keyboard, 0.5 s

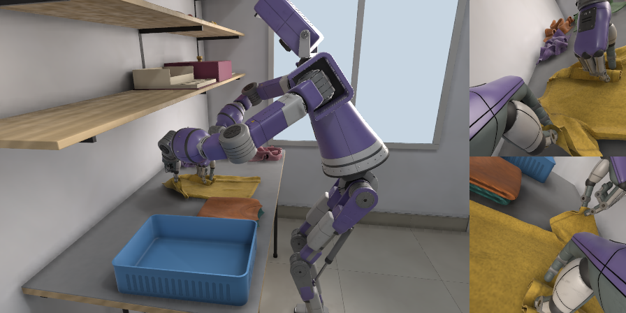R -142 538 1283, 0 100 0, -60 0 -80, 14, tips 15 27 124, 15 67 125, 6 44 74, -10 40 66. L -257 472 1143, -2 100 8, 31 8 -95, 0, tips 16 -40 122, 17 -54 124, 6 -45 63, -10 -43 56. Base. Camera 569, -1 32 95, 100 3 0

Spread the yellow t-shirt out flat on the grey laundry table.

R> f9 x1
